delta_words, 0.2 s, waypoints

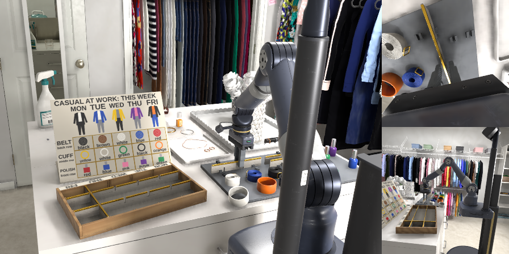R 202 642 1379, 0 100 -1, -38 1 92, 20. Base. Camera 1592, 1 34 94, 100 -3 0

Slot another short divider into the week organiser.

R down 7 tipaway 0 B500500500
